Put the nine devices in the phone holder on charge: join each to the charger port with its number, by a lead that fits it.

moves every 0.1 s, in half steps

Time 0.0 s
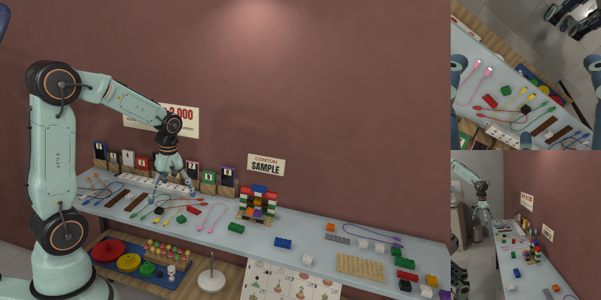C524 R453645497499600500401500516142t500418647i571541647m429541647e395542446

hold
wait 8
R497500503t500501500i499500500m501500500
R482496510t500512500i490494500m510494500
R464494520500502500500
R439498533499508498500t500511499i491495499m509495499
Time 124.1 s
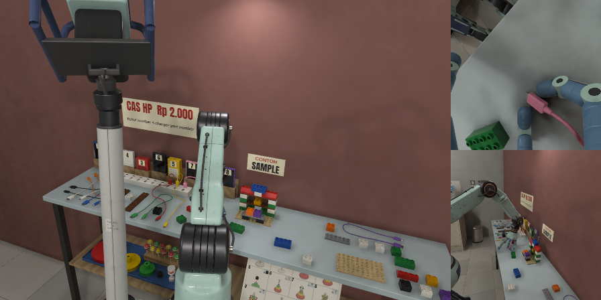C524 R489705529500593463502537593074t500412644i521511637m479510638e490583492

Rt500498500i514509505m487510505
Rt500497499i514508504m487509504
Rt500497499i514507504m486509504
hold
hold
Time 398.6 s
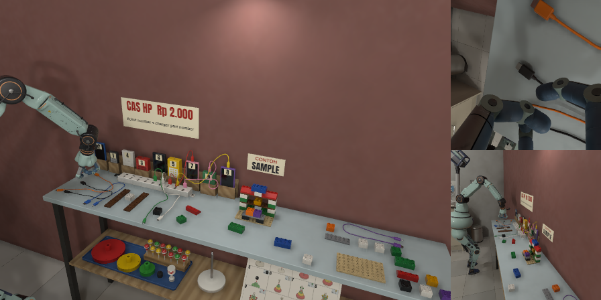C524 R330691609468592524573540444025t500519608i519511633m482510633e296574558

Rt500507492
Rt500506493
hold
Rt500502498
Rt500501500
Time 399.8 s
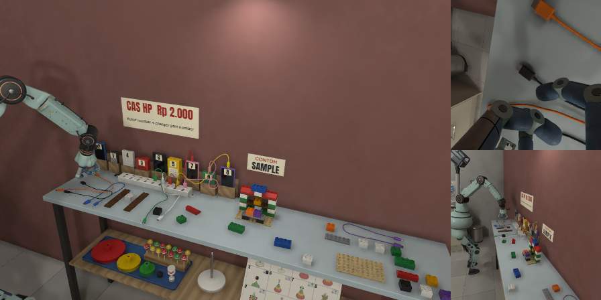C524 R329692610468592524573540444031t500528602i519511633m482510633e296575558

R473546527
R478548524
R485542516t500500501
R491534509t500501502
R495528504
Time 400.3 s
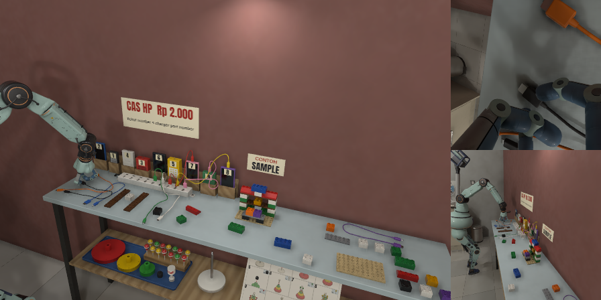C524 R323704615468592524573540444031t500528602i519511633m482510633e297581564

R498520501
hold
R500502500t500500499
Rt500499498
hold
Rt500499500
R500500500t500500501
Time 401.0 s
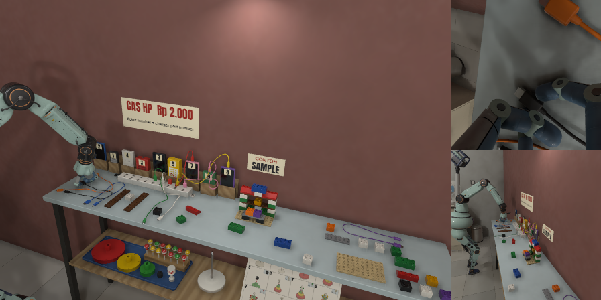C524 R323706615468592524573540444030t500528601i519510632m482510632e298583565

R500498500
Rt500501501
R500498500t500500498
hold
hold
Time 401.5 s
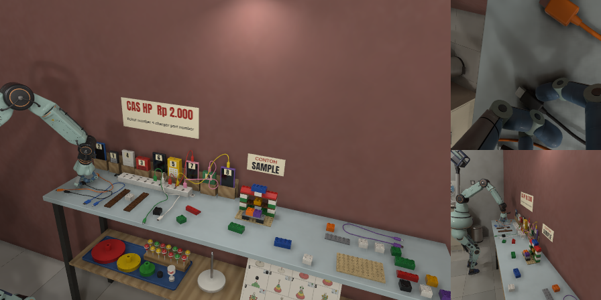C524 R323706615468592524573540444031t500528600i519510633m482510632e298582565

Ri496498501m504498501
hold
Rt500500501i493496495m507496495
Rt500500502i493496495m507496495
Ri493496495m507496495
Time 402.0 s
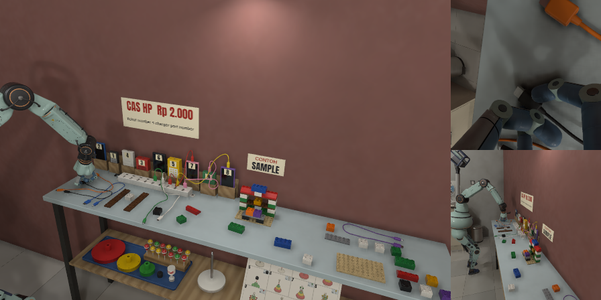C524 R323706615468592524573540444025t500528601i515507631m485506631e298582565

Rt500500499i492498495m508498495
Ri491499495m509500495
Rt500500498
hold
hold
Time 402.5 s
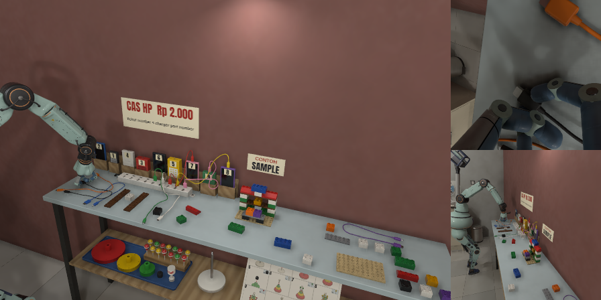C524 R323706615468592524573540444025t500528599i515506631m485506631e298582565

R503486498
R508470497
R521458495
R534450495500496497500
R549450492502484486500
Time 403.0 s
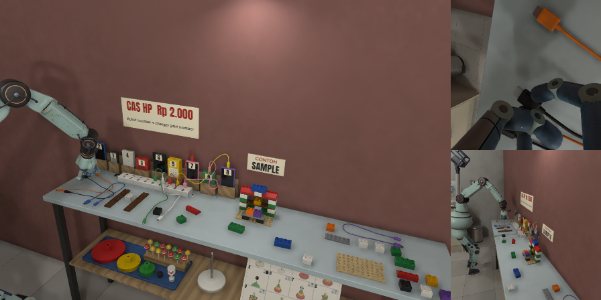C524 R329696614470592524575539446025t500528599i515506631m485506631e297579562

R557452491504470475500
R557460491505464469500
R553470491505464466500
R549478492504464465500
R549482492504462465500
